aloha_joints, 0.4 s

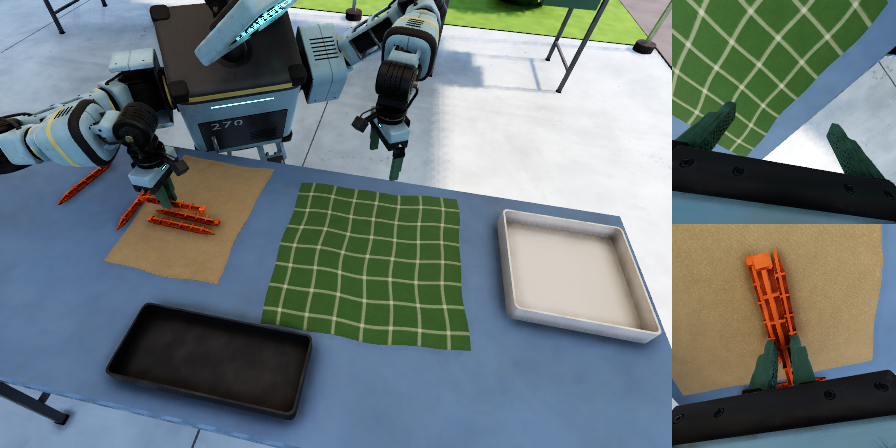R joints 131 56 -79 128 104 -101 16, 398 -231 87, 1 0 -100, 85 -53 1, 16. L joints 0 136 42 105 126 -80 -49, 482 287 149, 0 0 -100, -100 0 0, 110. Torso joints 318. Base. Camera 1120 -78 750, -60 23 -76, 33 94 3
[0.003, 2.381, 0.726, 1.833, 2.202, -1.398, -0.859, 1.00, 2.288, 0.977, -1.372, 2.238, 1.820, -1.766, 0.277, 0.14, 0.318, 0.000, 0.000, 0.000]

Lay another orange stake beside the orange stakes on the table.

[0.005, 2.380, 0.726, 1.833, 2.202, -1.398, -0.859, 1.00, 2.210, 0.894, -1.425, 2.390, 1.735, -1.669, 0.516, 0.09, 0.318, 0.000, 0.000, 0.000]
